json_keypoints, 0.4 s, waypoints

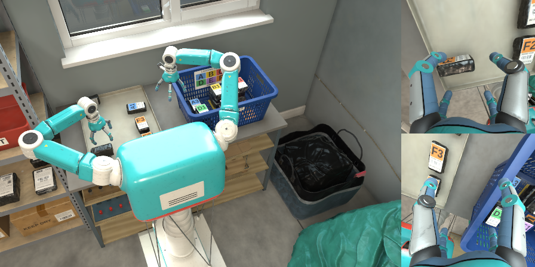R 474 -151 264, 1 7 -100, -37 -92 -6, 126, tips 0 -73 123, 73 0 123, 0 73 123, -73 0 123. L 407 242 148, 1 -12 -99, 58 -81 10, 100, tips 0 56 123, 57 0 123, 0 -57 123, -57 0 123. Base. Camera -848 212 1447, 62 -25 -75, -37 -93 0
{"right": {"points": [473.1, -159.0, 383.7, 501.5, -83.6, 268.6, 446.7, -218.8, 259.3], "thumb": [0.0, -73.2, 123.1], "index": [72.6, 0.0, 123.0], "middle": [0.0, 72.7, 123.1], "ring": [-72.6, 0.0, 123.1]}, "left": {"points": [405.6, 256.8, 266.9, 441.5, 193.9, 154.0, 371.8, 290.6, 141.6], "thumb": [0.0, 56.4, 122.9], "index": [56.6, 0.0, 123.0], "middle": [0.0, -56.8, 123.0], "ring": [-56.7, 0.0, 122.8]}, "base": [0.0, 0.0, 0.000]}

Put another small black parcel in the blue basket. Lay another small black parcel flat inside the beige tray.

{"right": {"points": [498.5, -68.3, 339.2, 482.5, 12.1, 225.1, 516.9, -129.5, 214.1], "thumb": [0.0, -73.8, 123.0], "index": [73.1, 0.0, 122.8], "middle": [0.0, 73.5, 123.0]}, "left": {"points": [391.6, 265.2, 266.2, 435.8, 224.7, 146.2, 348.5, 306.8, 146.1], "thumb": [0.0, 57.1, 122.7], "index": [56.9, 0.0, 122.5], "middle": [0.0, -56.7, 123.1], "ring": [-56.7, 0.0, 122.3]}}
